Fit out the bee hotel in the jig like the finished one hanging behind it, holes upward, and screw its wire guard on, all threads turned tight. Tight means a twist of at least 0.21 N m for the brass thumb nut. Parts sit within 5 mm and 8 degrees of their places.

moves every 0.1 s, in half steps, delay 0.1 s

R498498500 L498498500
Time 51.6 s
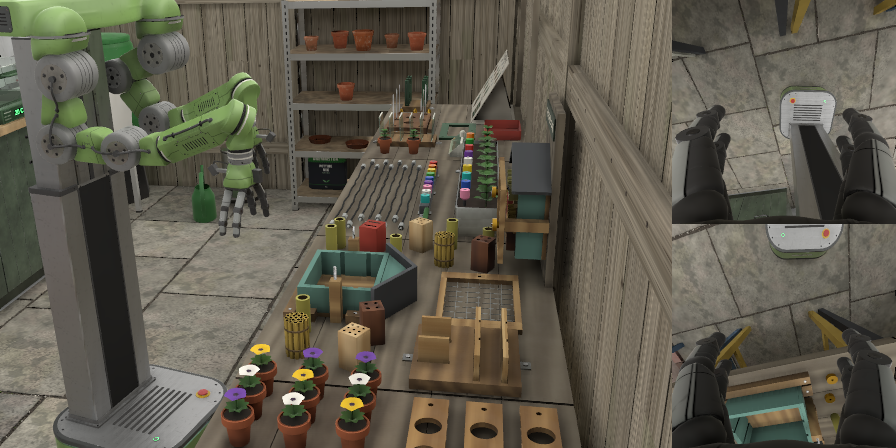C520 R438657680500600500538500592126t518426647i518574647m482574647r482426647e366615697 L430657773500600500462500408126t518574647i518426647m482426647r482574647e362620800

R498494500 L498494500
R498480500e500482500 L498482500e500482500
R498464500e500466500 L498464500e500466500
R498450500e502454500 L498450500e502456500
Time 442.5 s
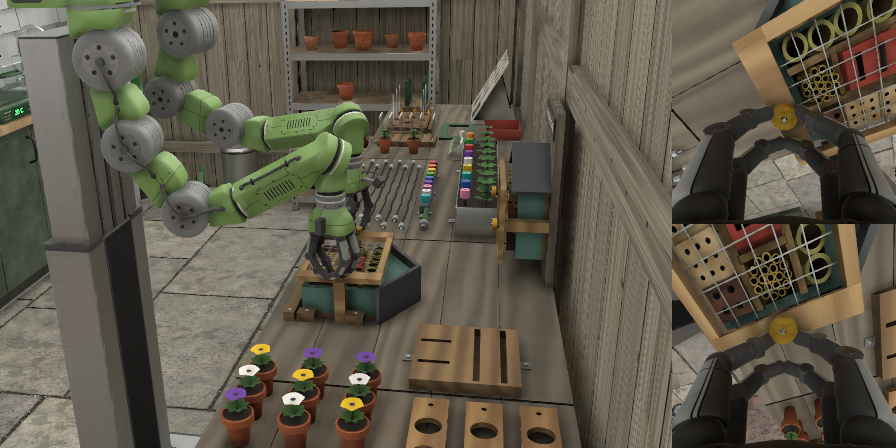C520 R493661607500600500587500451016t517484646i518516645m482505641r482494641e420624611 L503660674501600500437501423020t521518646i518482645m482496641r482506641e430602701

Li504532484
Li504532484
R504496518502500500500 L496502509500500500500i504532484
Li504532483
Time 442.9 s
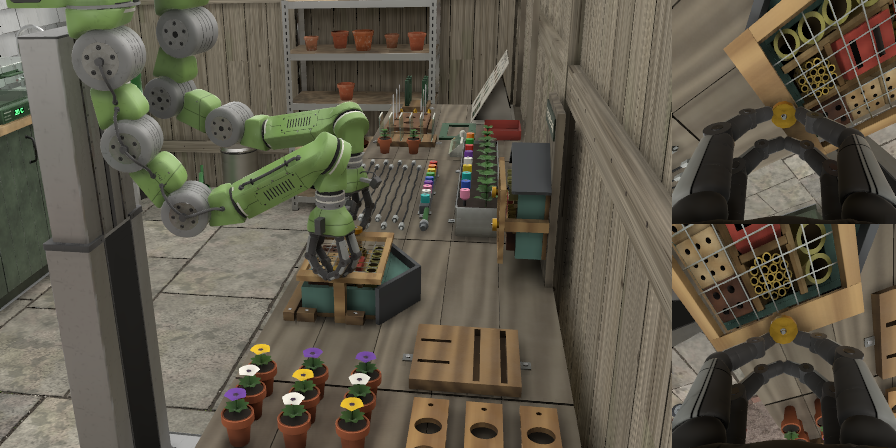C520 R493661607500600500587500451016t517485645i518517645m482505641r482494641e421624611 L503660674500600500432500427021t518518646i518481646m482496641r482506641e430602701

Li504532483
R499498506500500500500 L499500506i504532483
Li504532483
Li504532484
Rt501522489i500471485m500481489r500520489 Li504532484
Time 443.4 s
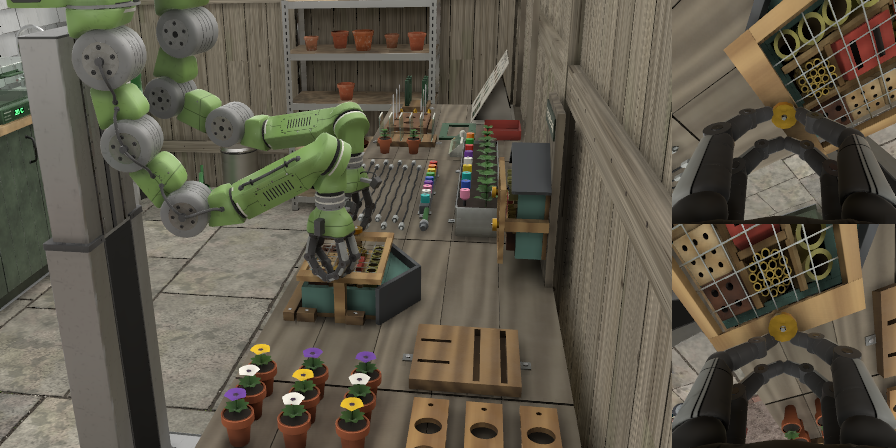C520 R493661606500600499587500451011t517487645i518514644m482505641r482494641e420624611 L503660674500600500432500427021t518518646i518481646m482496641r482506641e431602701

Rt501519491i500475488m500483491r500517491 Lt500480491i503528487m500514492r500485492
Rt500508497i500489496m500493497r500507497 Lt500491497i502512496m500506497r500494497
Rt500499500i500501500m500501500r500499500 Lt500501500i500500501m500500501r500501500
Rt500498500i500501500m500502500r500498500 Li500499500m500498500r500502500
Rt501498500i500501500m500502500r500498500 Lt500501500i500499500m500498500r500502500
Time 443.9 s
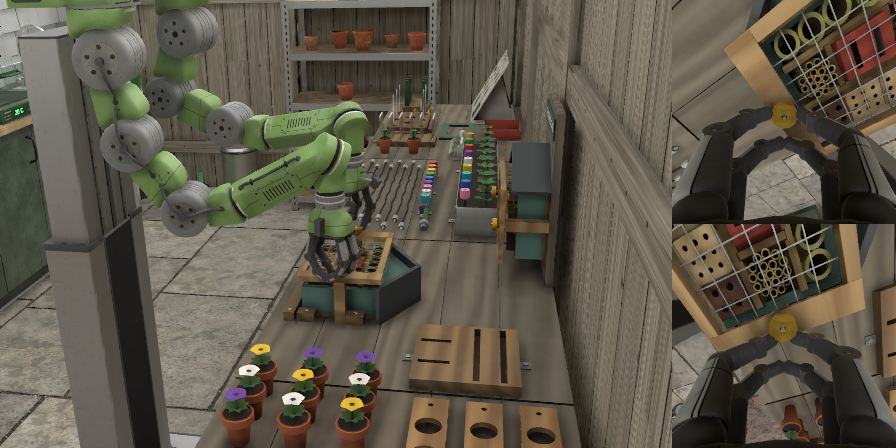C520 R493661606500600499587500451015t517485645i518516645m482507641r482492642e420624611 L503660675500600500432500427025t519521647i518480646m482494642r482508642e431602701

Rt501498500i500501500m500502500r500498500 Lt500501500i500498500m500497500r500502500
Rt501496499i500503499m500505500r500495500 Lt500503500i500496500m500495501r500505501
Rt501488500i500511500m500516503r500485503 Lt500510499i500490500m500483503r500516503
Rt501486501i500514501m500518504r500483504 Lt500510499i500492500m500482504r500517504
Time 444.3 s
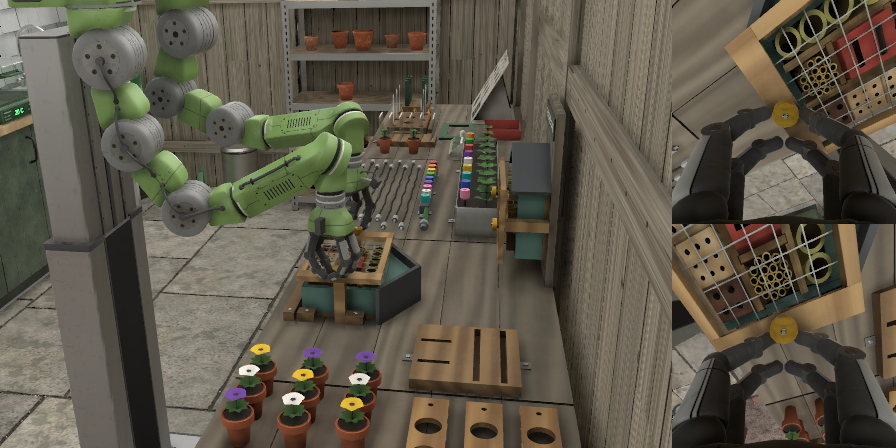C520 R493661607500600499587500451024t517480645i518520645m482510642r482489642e421624611 L503660675500600500432500427031t519524647i518477646m482490642r482512642e430602701

Rt501490501i500512501m500515504r500486503 Lt500505500i500495500m500485503r500514503
Rt501497501i500504501m500509502r500491502 Lm500491502r500508502
Ri500499500m500505501 Lt500498500
Ri500498501 Lt500499500m500497501
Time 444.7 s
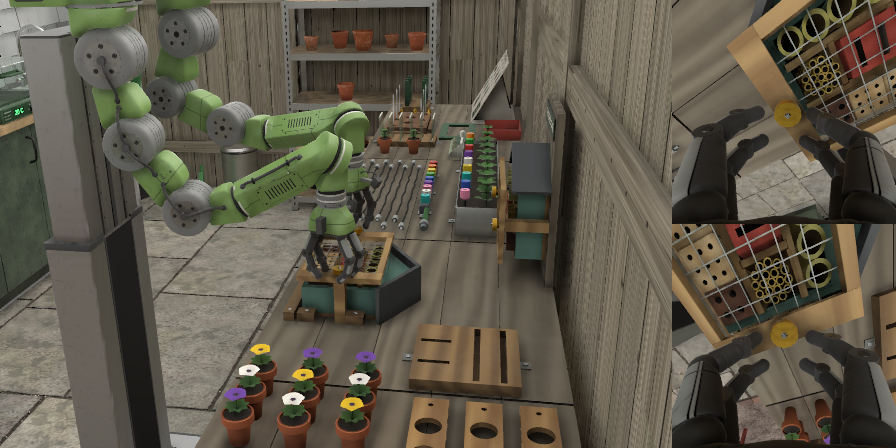C520 R493661608500600500587500451046t519469646i518532646m482528646r482471646e421624611 L503660675500600500432500427044t519531646i518470646m482472646r482529646e430602701

R499486504t500501500 L496488501r500501500
R502468510502500498500 L495478503
R499454506i500499500 L495464503
R496446499 L496452503
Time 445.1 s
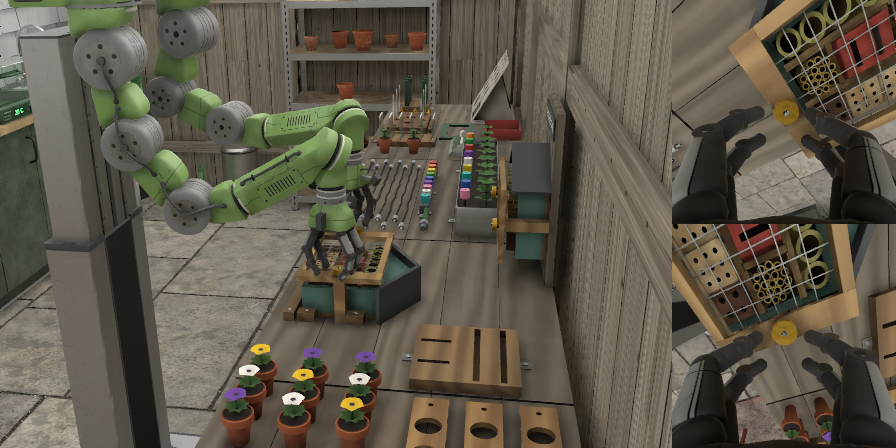C520 R494656609501600500587499451045t519470647i518530647m482529646r482471646e421621611 L503657675500600500432500427044t519530646i518470646m482470647r482529646e430600701

R494440491r500499500 L496444501
R494436469 L496436499
R488434439 L498424498
R485442417 L500430500e515484495
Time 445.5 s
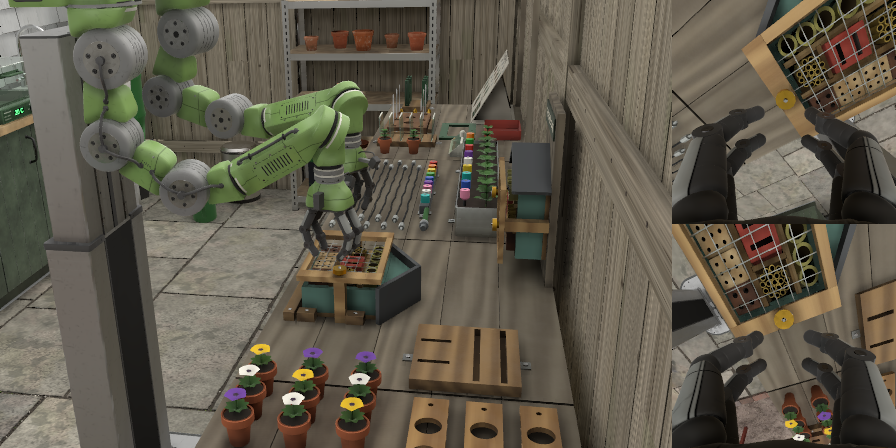C520 R492644604501600500587500451044t519470646i518530647m482529646r482470646e420608609 L502644675500600499432500427044t519530646i518470646m482470647r482529646e431594701

R484458409 L498450500
R486472421 L500474500
R489482447 L498490500
R493490473
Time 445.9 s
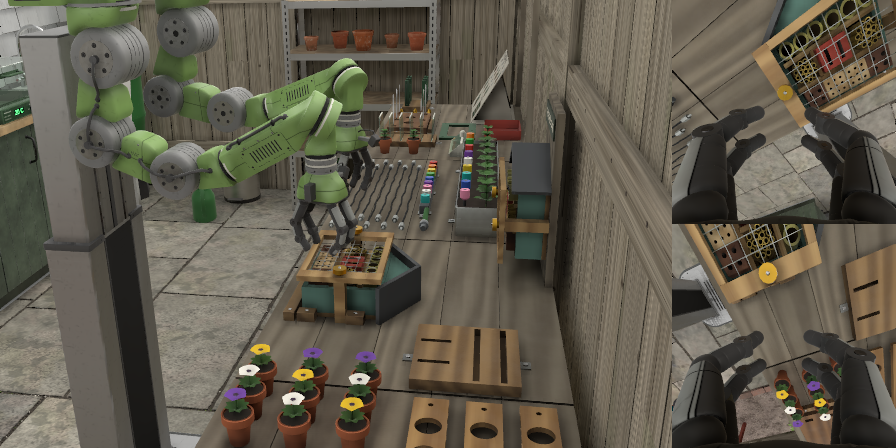C520 R490636586501600501587500451044t519470646i518530647m482529646r482470646e420602604 L503635675500600499432500427044t519530646i518470646m482470647r482530646e432593701

hold
hold
R498498502
hold
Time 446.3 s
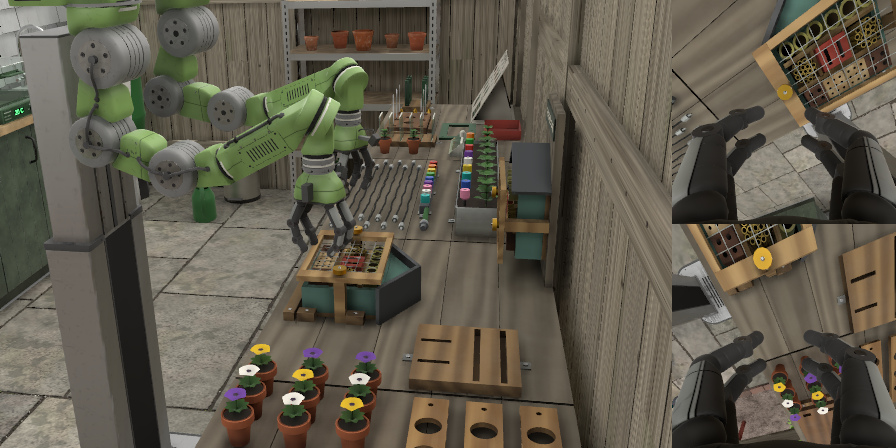C520 R489635584501600500587500451044t519470646i518530647m482529646r482470646e419601604 L503635675500600500432500427044t519530646i518470646m482470647r482530646e432593701

R498498500
hold
L497498496
hold
hold
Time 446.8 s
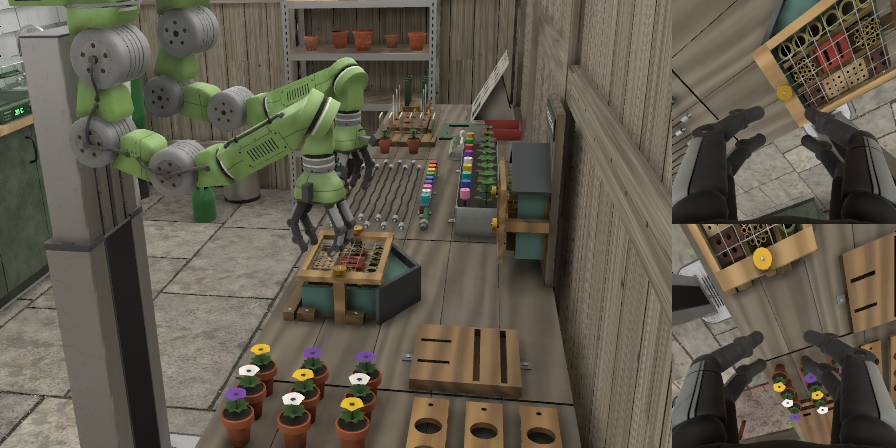C520 R489635584501600500587499451044t519470646i518530647m482529646r482470646e419601604 L503635675500600500432500427044t519530646i518470646m482470647r482530646e432593700

hold
hold
hold
hold
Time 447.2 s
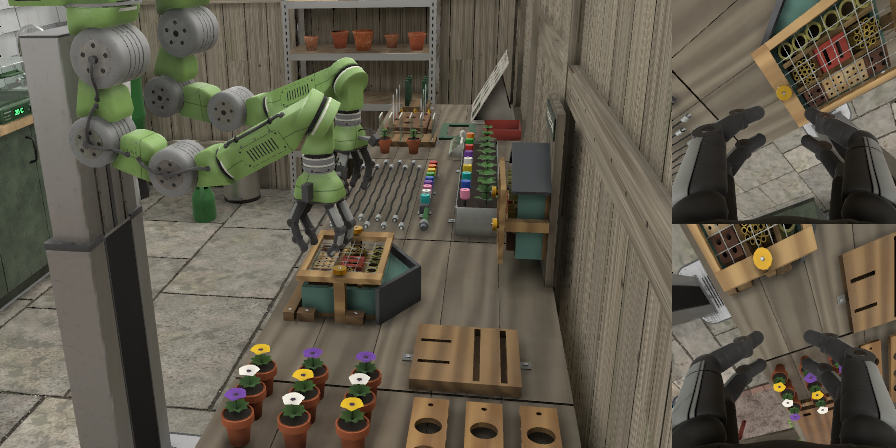C520 R489635584501600500587499451044t519470646i518530647m482529646r482470646e419601604 L503635675500600500432500427044t519530646i518470646m482470647r482530646e432593700

hold
hold
hold
hold
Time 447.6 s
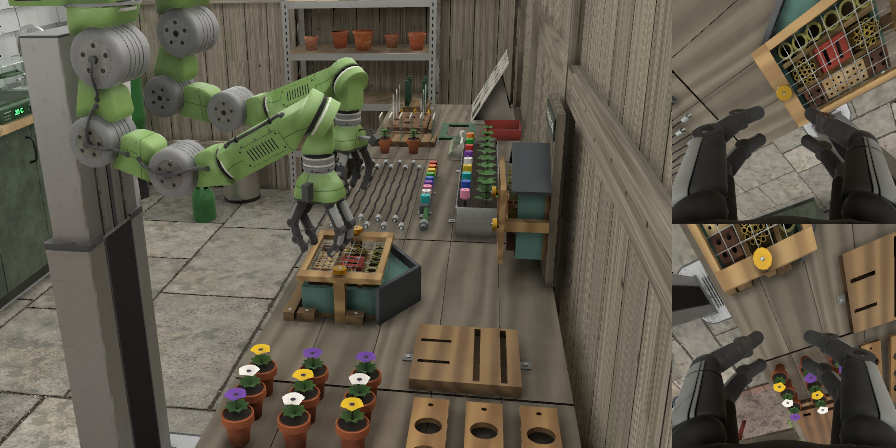C520 R489635584501600500587499451044t519470646i518530647m482529646r482470646e419601604 L503635675500600500432500427044t519530646i518470646m482470647r482530646e432593700

done
